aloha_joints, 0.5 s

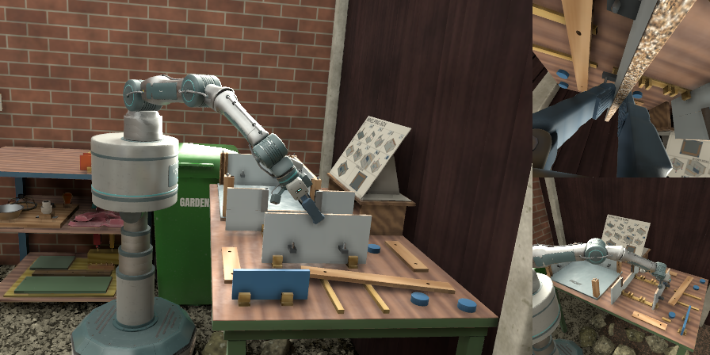R joints 46 77 40 45 47 -82, 715 -516 908, 62 11 -78, -17 99 0, 11. Torso joints 266. Base. Camera 586 -1770 1312, -2 97 -23, 100 4 7
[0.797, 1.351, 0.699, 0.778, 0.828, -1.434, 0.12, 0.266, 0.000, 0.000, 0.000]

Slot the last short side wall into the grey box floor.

[0.796, 1.307, 0.729, 0.770, 0.838, -1.421, 0.00, 0.266, 0.000, 0.000, 0.000]
